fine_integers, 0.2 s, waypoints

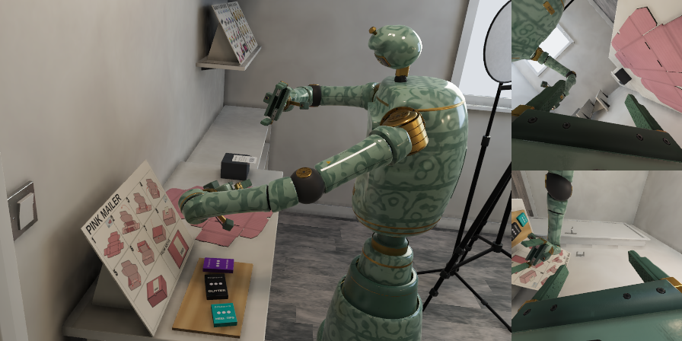R 447 102 1220, 8 99 11, -30 -8 95, 110. L 525 255 983, -25 -95 -17, 80 -10 -59, 110. Base. Camera 269 1468 1551, 14 -92 -37, -98 -18 7
44690,10172,122040,-2095,19189,21184,11000,52519,25488,98348,11848,17554,-16849,11000,0,0,0

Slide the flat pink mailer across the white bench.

49318,10485,121232,5624,19018,23095,11000,52526,25512,98327,11843,17550,-16857,11000,4,4,-1
